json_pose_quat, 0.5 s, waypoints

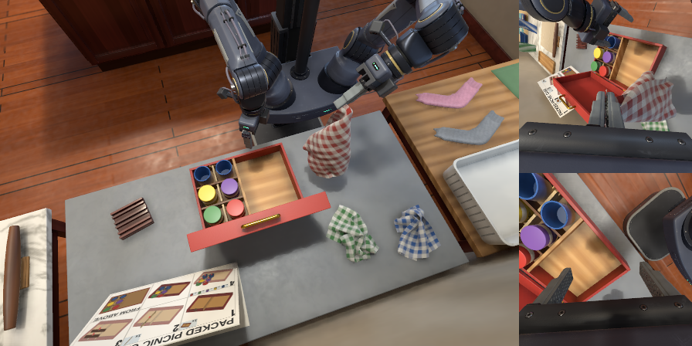R 331 -318 1011, 0 1 -100, -82 57 1, 100. L 441 -128 1212, 1 -71 -71, -19 69 -70, 2. Base. Camera 759 -421 1730, -37 10 -93, 29 96 -2
{"right": {"position": [0.331, -0.318, 1.011], "rotation": [0.001, -0.462, 0.887, 0.005], "gripper": 0.100}, "left": {"position": [0.441, -0.128, 1.212], "rotation": [0.031, 0.090, -0.919, 0.382], "gripper": 0.002}, "base": [0.000, 0.000, 0.000]}

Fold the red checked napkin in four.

{"left": {"position": [0.442, -0.129, 1.212], "rotation": [0.104, 0.262, -0.886, 0.368], "gripper": 0.000}}
